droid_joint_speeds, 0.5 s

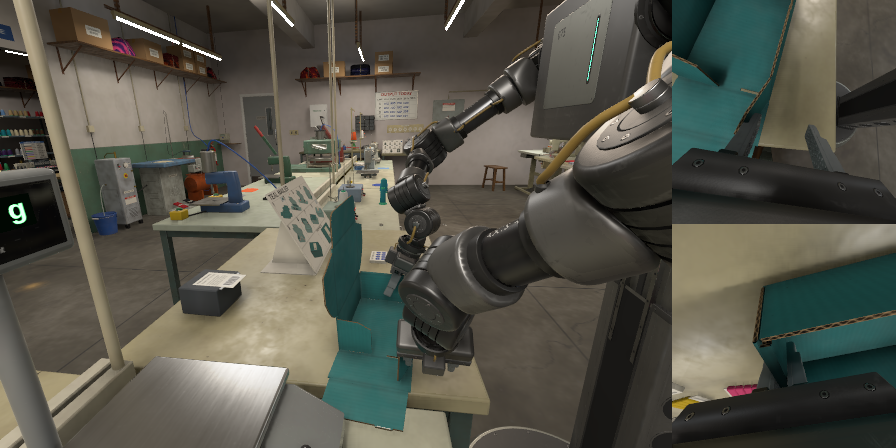R joints 55 8 -102 84 -60 -53 -20, 462 -51 34, 38 -2 -93, 5 100 0, 9. L joints 49 52 -98 98 -31 0 31, 372 234 49, -1 -56 -83, -100 2 0, 62. Torso joints 916. Base. Camera 418 744 454, 22 -93 -28, -98 -22 -3

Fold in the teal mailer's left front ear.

[0.00, 0.00, 0.00, 0.00, 0.00, 0.00, 0.00, 1.00, 0.10, -0.25, -0.01, -0.10, -0.05, -0.09, 0.11, 0.43, 0.001, 0.000, 0.000, 0.000]
